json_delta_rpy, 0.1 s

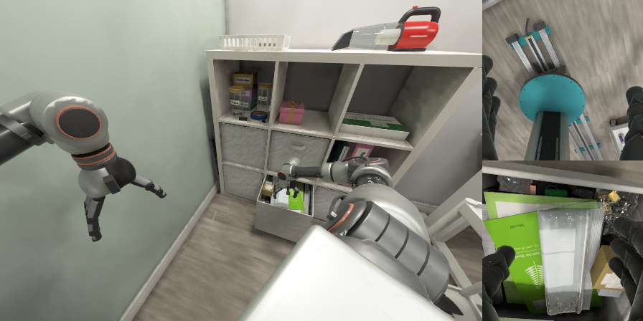R 419 -700 405, 3 -4 -100, 78 62 0, 97, tips 0 -58 145, 23 57 147, 0 57 147, -23 57 147. L 483 -29 814, 0 0 -100, 0 -100 0, 126, tips 0 76 145, 23 -74 147, 0 -74 147, -23 -74 147. Base. Camera 114 -59 1145, 59 -55 -59, -68 -73 0

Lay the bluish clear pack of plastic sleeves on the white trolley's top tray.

{"right": {"position": {"x": 1.1, "y": -1.7, "z": -2.5}}}
